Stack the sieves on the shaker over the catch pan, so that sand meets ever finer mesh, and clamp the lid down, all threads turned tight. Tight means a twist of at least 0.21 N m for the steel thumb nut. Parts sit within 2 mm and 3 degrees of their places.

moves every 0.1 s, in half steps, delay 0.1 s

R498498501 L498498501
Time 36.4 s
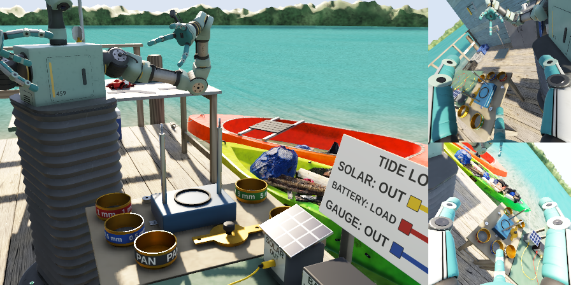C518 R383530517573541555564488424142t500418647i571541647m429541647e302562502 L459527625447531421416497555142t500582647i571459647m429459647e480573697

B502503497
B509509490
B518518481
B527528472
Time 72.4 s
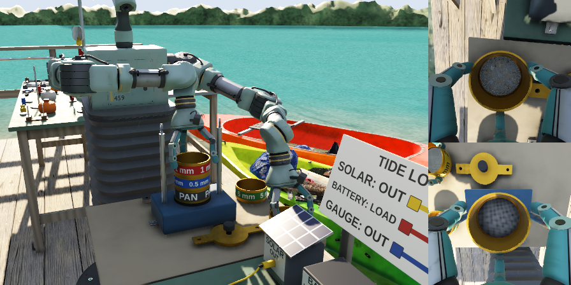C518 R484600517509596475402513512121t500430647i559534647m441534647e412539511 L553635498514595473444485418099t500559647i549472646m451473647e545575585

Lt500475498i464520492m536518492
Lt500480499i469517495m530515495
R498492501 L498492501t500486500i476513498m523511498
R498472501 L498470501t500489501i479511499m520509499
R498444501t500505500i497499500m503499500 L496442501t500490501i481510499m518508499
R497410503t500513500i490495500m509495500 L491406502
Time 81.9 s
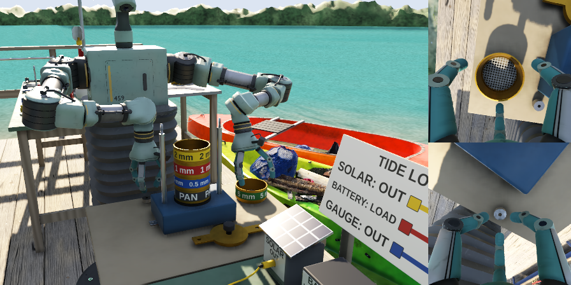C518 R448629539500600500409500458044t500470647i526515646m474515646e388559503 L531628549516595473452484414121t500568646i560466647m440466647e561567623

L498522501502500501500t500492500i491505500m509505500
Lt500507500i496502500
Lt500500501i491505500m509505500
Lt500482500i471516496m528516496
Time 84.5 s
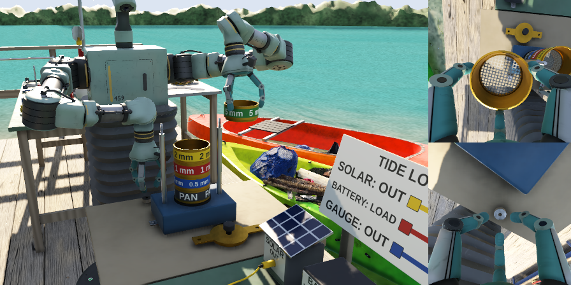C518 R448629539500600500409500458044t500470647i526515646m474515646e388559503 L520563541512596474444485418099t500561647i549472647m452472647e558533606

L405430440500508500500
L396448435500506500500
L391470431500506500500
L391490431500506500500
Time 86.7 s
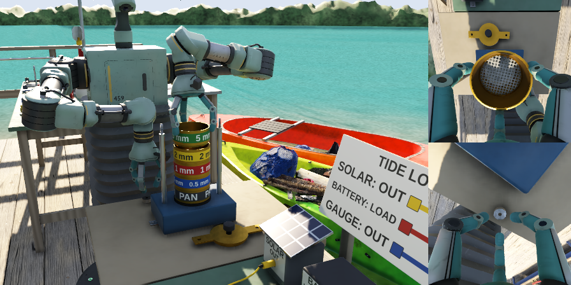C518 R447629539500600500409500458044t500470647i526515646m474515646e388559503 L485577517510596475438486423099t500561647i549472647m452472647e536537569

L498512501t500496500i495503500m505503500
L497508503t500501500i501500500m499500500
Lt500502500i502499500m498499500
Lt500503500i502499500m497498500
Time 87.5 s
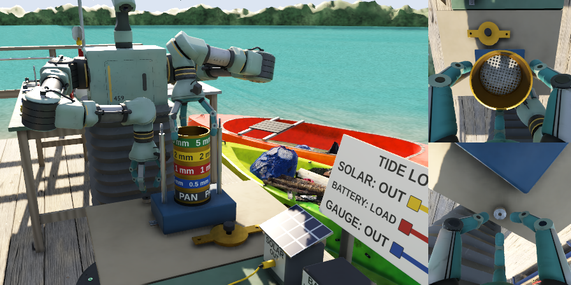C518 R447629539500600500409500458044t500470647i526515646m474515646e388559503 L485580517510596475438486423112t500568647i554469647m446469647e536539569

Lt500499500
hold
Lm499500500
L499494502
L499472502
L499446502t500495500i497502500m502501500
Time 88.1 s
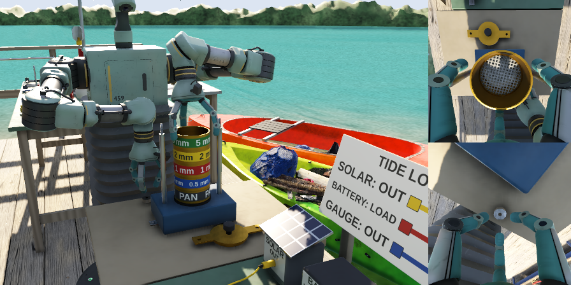C518 R447629539500600500409500458044t500470647i526515646m474515646e388559503 L485579517510596475438486423122t500570647i560466647m440465647e537539569

L500412500t500488500i491506500m509505500e486446498
L504394495499502498500i490506500
L519394476495508496500t500492500i490505500m509505500
L537410457489516495500t500496500i490505500m509505500
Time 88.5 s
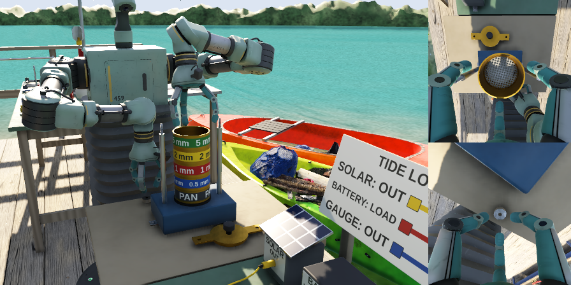C518 R447629539500600500409500458044t500470647i526515646m474515646e388559503 L486567517510596475438486423105t500560647i552470647m447469647e535531570

L558452435485526496500t500496500i490505500m509505500
L569494424481532495500t500495500i490506500m509506500
L572540423483536495500t500493500i490506500m510506500
L566568429487540496500t500492500i490506500m510506500
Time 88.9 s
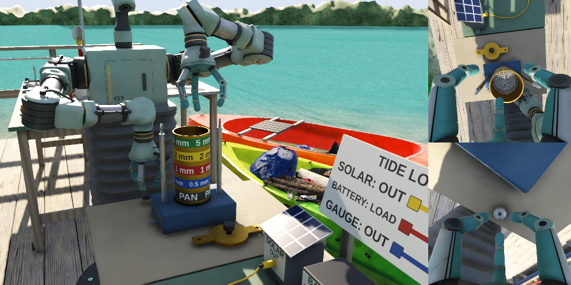C518 R447629539500600500409500458044t500470647i526515646m474515646e388559503 L494557507508594466428482433085t500554647i541476647m457475647e537525573

L554590441490540499500t500491500i489506500m511506500e527590508
L543602452494540500500t500488500i495503500m510506500e521596506
L533610464496538499500t500488499i495503499m505503499e517594507
L527616470498536499500i499501499e508588502
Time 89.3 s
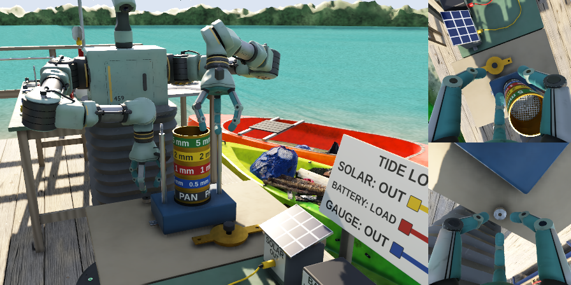C518 R448629539500600500409500458044t500470647i526515646m474515646e388559503 L505571495500591459414479454059t500543647i530483647m469482647e542539575

L521618477501534498500t500492498i486508496m513507496
L518622480502534499500t500497500i499501500m502501500
L514620481504532499500t500494499i494504498m507504498
L511620484504532499500t500485495i485509493m515509493
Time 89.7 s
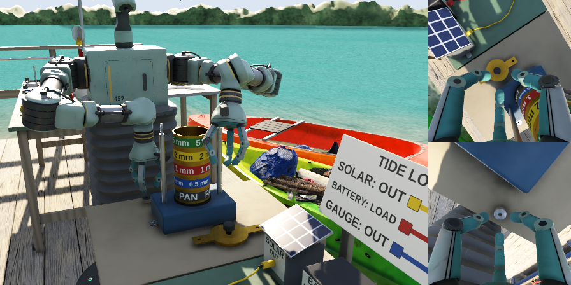C518 R448629539500600500409500458044t500470647i526515646m474515646e388559503 L509592490492592461406480474040t500532646i522487645m478487645e543553576

L510620488504528499500t500500501i504498501m496498501
L509612492502522499500i508495503
L504590495501514498500
L501564498
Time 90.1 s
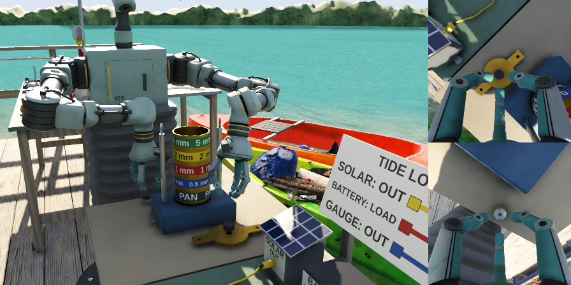C518 R448629539500600500409500458044t500470647i526515646m474515646e388559503 L512614487485593465402481490036t500528646i522488645m478488645e541564575

L498534499
L498514501
hold
hold
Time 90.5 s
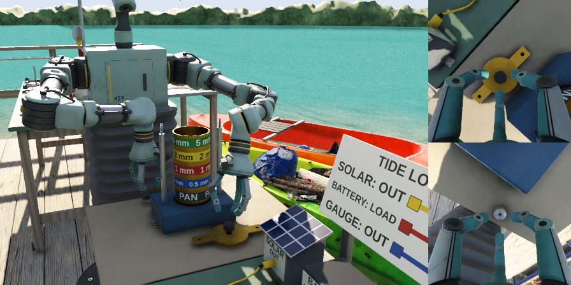C518 R448629539500600500409500458044t500470647i526515646m474515646e388559503 L512623487485593465402481493046t500531647i526485646m473485646e540569575

hold
L498512501504500499500
L498528501509502496500
L497542503511502497500
L498546501509500496500t500495500i497502500m503502500
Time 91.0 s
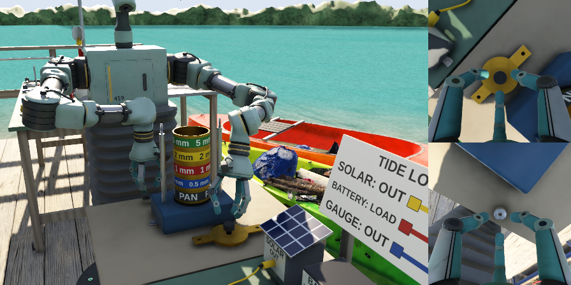C518 R448629539500600500409500458044t500470647i526515646m474515646e388559503 L512625487485593468402482493046t500531647i527485646m473485646e539569574

L497542503t500488500i490506500m510505500
L498532501503500497500t500488500m510505500
L498516501t500496499i496502499m504502499
Lt500486493i484509491m516510491
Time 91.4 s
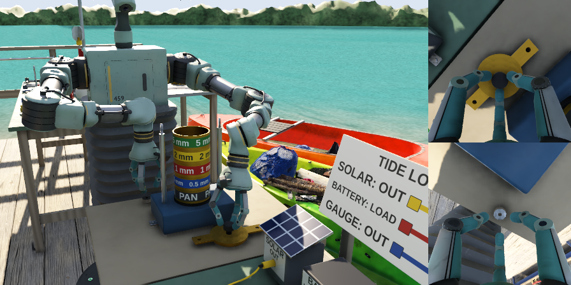C518 R447629539500600500409500458044t500470647i526515646m474515646e388559503 L512633487487595472402484492029t500522647i520489647m480488647e536572572

Lt500478487i474515482m526515483
Lt500472483i467519475m532519476
Lt500470480i464521470m535520472
Lt500469480i463521469m535521471
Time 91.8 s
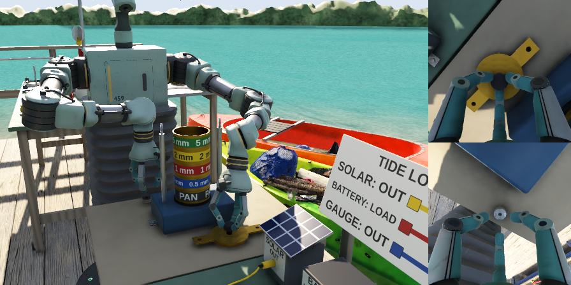C518 R447629539500600500409500458044t500470647i526515646m474515646e388559503 L512634487487595472401485492024t500519645i518490645m483490644e536572572

hold
hold
L499470504e499494496
L497440503
L498400501
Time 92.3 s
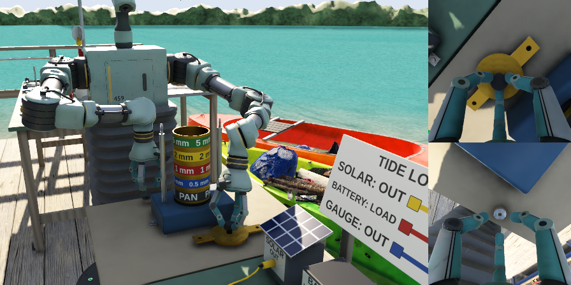C518 R448629539500600500409500458044t500470647i526515646m474515646e388559503 L512633487488595473401485492024t500519645i518489645m483490644e536572572

L497374503
L497360503
L496356505
L495358505
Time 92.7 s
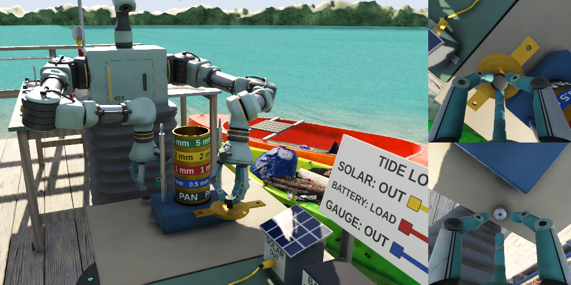C518 R448629539500600500409500458044t500470647i526515646m474515646e388559503 L512612487488595472401485492023t500519645i518489645m483490644e538562572

L495358505t500470481i463523469
L491360508
L488360513e488424490
L479362521
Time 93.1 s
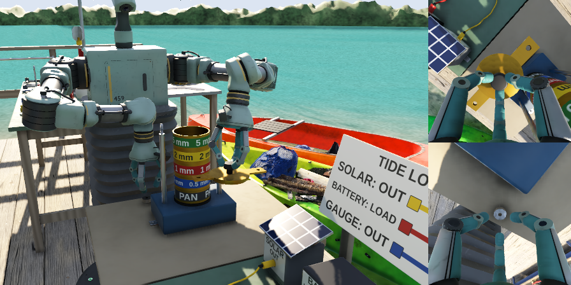C518 R448629539500600500409500458044t500470647i526515646m474515646e388559503 L511588488487595472401485492023t500519645i518490645m483490644e539547571

L472366532500498500500
L460376545
L448388558
L433410574i464523469m536519472
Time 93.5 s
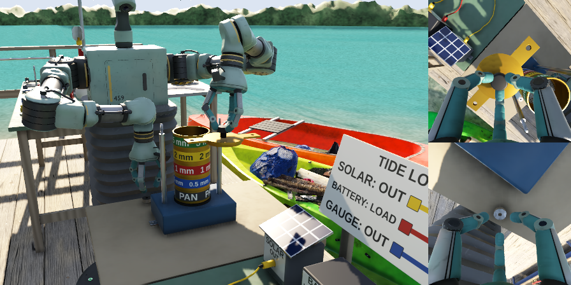C518 R448629539500600500409500458044t500470647i526515646m474515646e388559503 L506565494488595472402485492023t500519645i518490645m483490644e538533572

L423432588
L417462595
L417484593500500500500
L432508576
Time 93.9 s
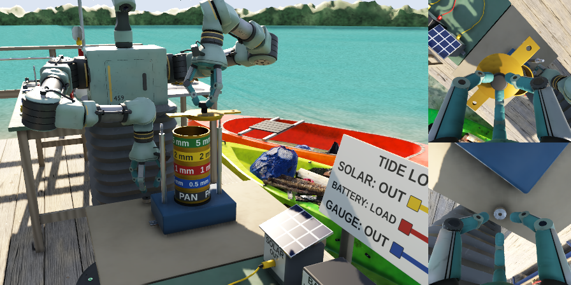C518 R447629539500600500409500458044t500470647i526515646m474515646e388559503 L493555508488595472401485491023t500519645i518490645m483490644e539525576

L454520553e505524497
L475522528
L488516511
L495508503
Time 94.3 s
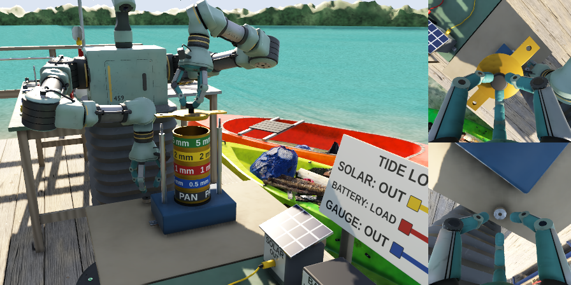C518 R447629539500600500409500458044t500470647i526515646m474515646e388559503 L485558517488595472402485491023t500519645i518490645m483490644e541528577

hold
hold
hold
hold
L498498501505500497500
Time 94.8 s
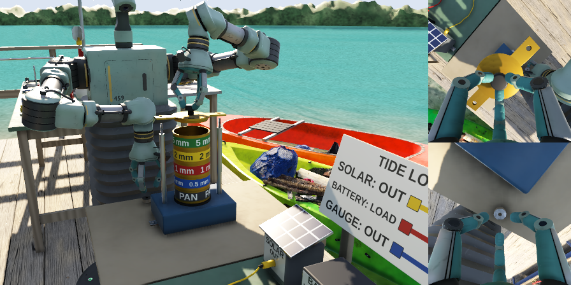C518 R447629539500600500409500458044t500470647i526515646m474515646e388559503 L485559517488595472402485491023t500519645i518490645m483490644e541529576

L498500501508502494500
L496502501
L498504501
L498506501
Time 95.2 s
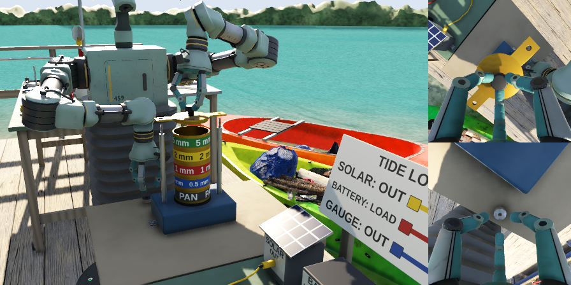C518 R447629539500600500409500458044t500470647i526515646m474515646e388559503 L485560517490596475401487492023t500519645i518490645m483490644e540528575

L499508502
L499508504
L499508504
L497508503
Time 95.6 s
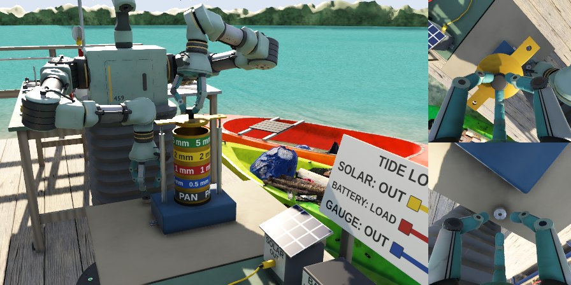C518 R448629539500600500409500458044t500470647i526515646m474515646e388559503 L485562517490596475401488492023t500519645i518490645m483490644e540529575

L498508501
L498508501
L498508501
L497510503
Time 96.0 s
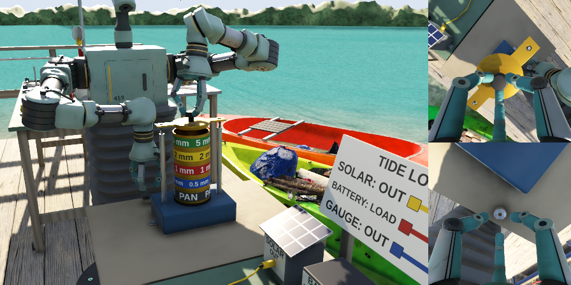C518 R447629539500600500409500458044t500470647i526515646m474515646e388559503 L485564517490596475401488492023t500519645i518490645m483490644e540530575

L497510503
L497510503
L498508501
L498508501
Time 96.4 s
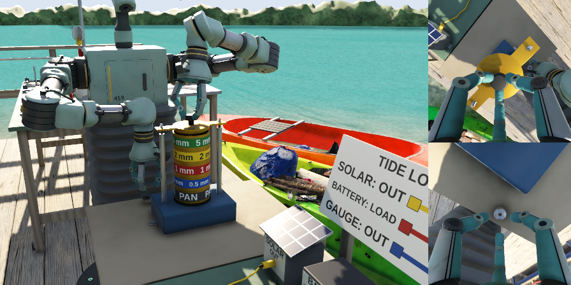C518 R448629539500600500409500458044t500470647i526515646m474515646e388559503 L485566517490596475401488492023t500519645i518490645m483490644e541532575

L498508501
L498508501
L498508501t501470481i464523468
hold
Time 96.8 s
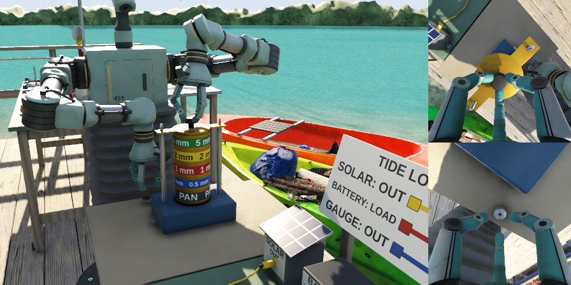C518 R447629539500600500409500458044t500470647i526515646m474515646e388559503 L485568517490596475401488492023t500519645i518490645m483490644e541533575

L499500504
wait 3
L498498501t500484492i479514487m520511488
L498496501t500501500i499500500m501500500
Lt500501500i501499500m499499500
L498490501
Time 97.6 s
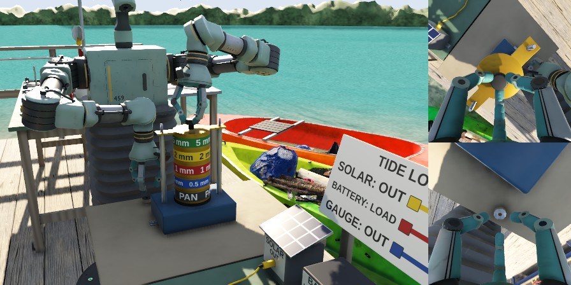C518 R447629539500600500409500458044t500470647i526515646m474515646e388559503 L485569517490596475401488492025t500520645i519490645m483490645e541534575

L498472506500496500500t500500499i500500499m499500500
L501452513502490499500t500502500i501500500m499499500
L506452524502478499500t500507501i505497501m495497501
L508466538504466499500t500507501m494497501
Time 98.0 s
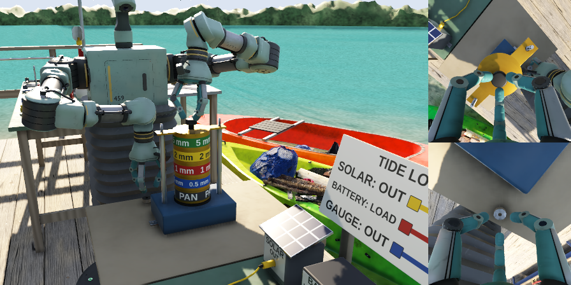C518 R448629539500600500409500458044t500470647i526515646m474515646e388559503 L486565517491596476401488489029t500522645i520489645m481489645e541531575

L512490545504456499500
L513504548504454499500t500503501
L515514548504454499500m498499501
L515516548504454499500i501499500e512518510
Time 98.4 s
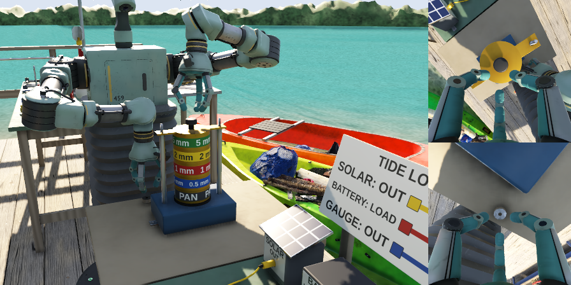C518 R447629539500600500409500458044t500470647i526515646m474515646e388559503 L488562524497597476406489467041t500529646i525486646m476486646e542528578

L513518548506454500500e512518510
L512518545506454500500
L512518545506452502500
L512518545504454501500
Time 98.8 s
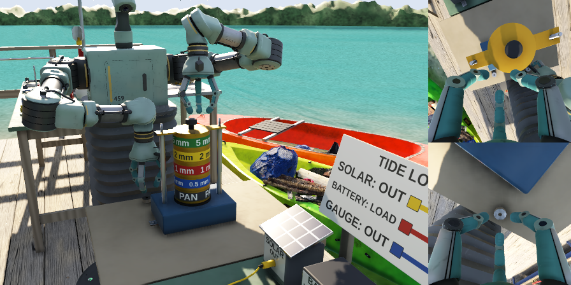C518 R448629539500600500409500458044t500470647i526515646m474515646e388559503 L491566532503598479419490442043t500530647i525485646m474485647e544530581

L513520541504454501500
L512524539504454501500
L509526536506454502500
L508528531506454502500
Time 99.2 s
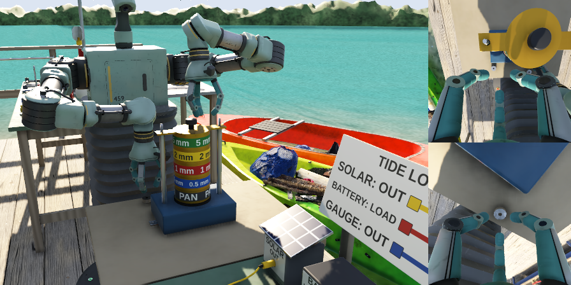C518 R448629539500600500409500458044t500470647i526515646m474515646e388559503 L494570540508598483439491421044t500530647i526485646m474485647e546532583

L506530529505454504500
L507534527503454503500
L506536524503454503500e509526507
L505538520503454503500
